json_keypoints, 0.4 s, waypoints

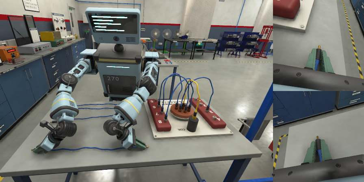R 667 -322 17, 11 -79 -61, -99 -14 0, 15. L 593 215 16, -10 77 -63, 99 13 0, 15. Base. Camera 1132 202 604, -90 -5 -44, -7 100 3
{"right": {"points": [653.9, -227.7, 89.4, 683.9, -319.9, 16.5, 649.6, -324.6, 16.7]}, "left": {"points": [605.7, 122.2, 91.9, 610.4, 216.9, 16.3, 576.0, 212.3, 16.4]}, "base": [0.0, 0.0, 0.000]}

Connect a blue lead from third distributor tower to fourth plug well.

{"right": {"points": [654.0, -228.5, 110.0, 676.7, -320.9, 36.3, 656.8, -323.7, 36.4]}, "left": {"points": [605.7, 122.2, 110.9, 603.2, 216.0, 35.4, 583.0, 213.2, 35.4]}, "base": [-0.1, 0.0, 0.000]}
